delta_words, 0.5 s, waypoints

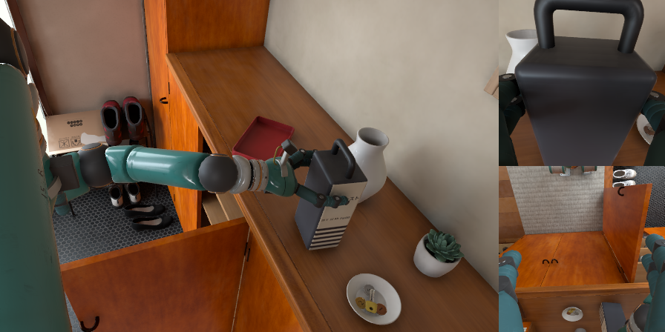R -178 364 226, 0 100 0, -39 0 92, 126, tips 0 -75 146, 12 74 147, -12 74 147. L 217 500 527, 96 17 22, 22 -1 -97, 98, tips 0 59 145, 12 -56 147, -12 -56 147. Camera 1601, 7 67 74, 99 -11 0

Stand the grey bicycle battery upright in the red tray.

R right 0 L right 0 close 18t500474502i500518501m500519501
